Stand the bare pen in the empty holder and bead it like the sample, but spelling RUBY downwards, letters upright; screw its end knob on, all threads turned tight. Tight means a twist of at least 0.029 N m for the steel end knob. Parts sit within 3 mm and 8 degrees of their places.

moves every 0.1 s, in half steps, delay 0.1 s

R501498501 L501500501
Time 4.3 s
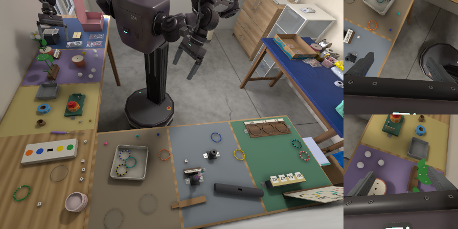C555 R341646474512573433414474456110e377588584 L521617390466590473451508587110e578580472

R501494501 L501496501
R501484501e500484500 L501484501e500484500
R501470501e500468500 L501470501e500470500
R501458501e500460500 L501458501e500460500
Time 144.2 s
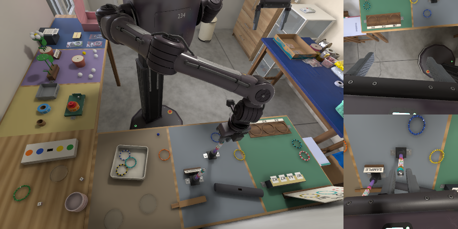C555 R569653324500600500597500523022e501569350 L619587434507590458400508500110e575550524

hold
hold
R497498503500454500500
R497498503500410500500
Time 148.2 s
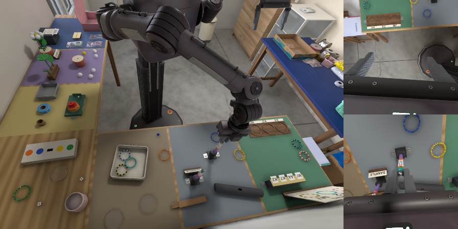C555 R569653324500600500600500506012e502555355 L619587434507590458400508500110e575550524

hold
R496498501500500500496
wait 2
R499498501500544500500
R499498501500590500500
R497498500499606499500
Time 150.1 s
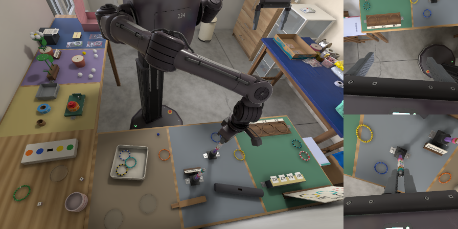C555 R569653324500600500413500450012e501567350 L619587434507590458400508500110e575550524

R497498503500606500500e508506506
R496498501500606500500e507508504
R496498501499606499500e503500503
R496498501499606499500e503500503
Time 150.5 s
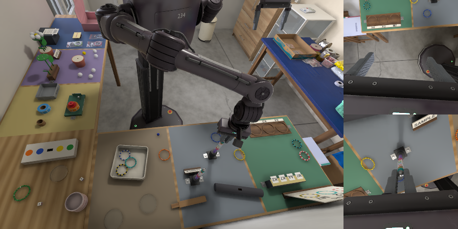C555 R569653324500600500404500530012e501567350 L619587434507590458400508500110e575550524

R496498501500606500500e508506506
R496498501500606500500e510506507
R496498501500606500500e508506506
R496498501499606499500e503500503
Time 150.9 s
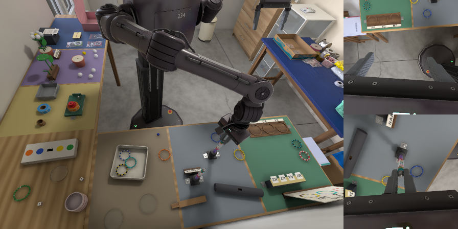C555 R569653324499600500456500590012e501567350 L619587434507590458400508500110e575550524

R496498501499606499500e503498503
R496498501500606500500e505500506
R496498501500606500500e508506506
R497500503499606499500e506508503
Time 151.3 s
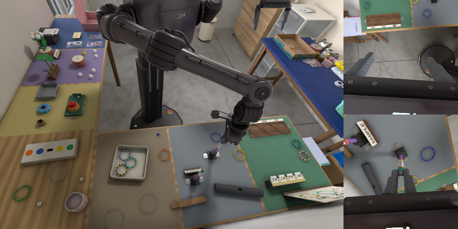C555 R569653324499600500535500594012e501566350 L619587434507590458400508500110e575550524

R496500501499606499500e504506502 Le499494499
R496498501500606500500
R496498501501598499510
R496500501500560500500
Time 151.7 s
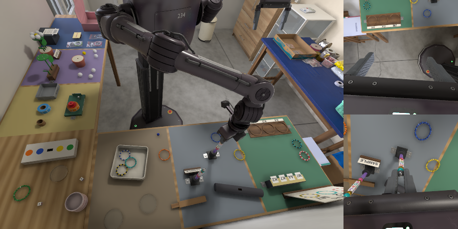C555 R569653324499600500588501548012e501568350 L619587434507590458400508500110e574549524

R496498501500520500500
R497498503
hold
hold
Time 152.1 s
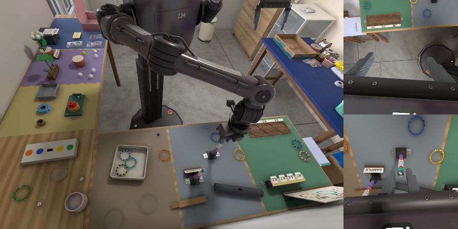C555 R569653324499600500597501523022e501570350 L619587434507590458400508500110e574550524

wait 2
R496498501499456499500
R496498501499410499500e504478507
R496498501500394500500
R496498504500394500500
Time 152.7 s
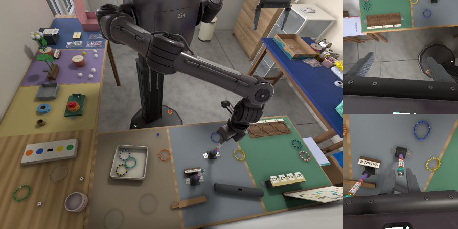C555 R569653324500600500584500554022e501567350 L619587434507590458400508500110e574550524

R497498503500396500500
R496498501500396500500
R496498501500394500500
R496500501500394500500e508494509
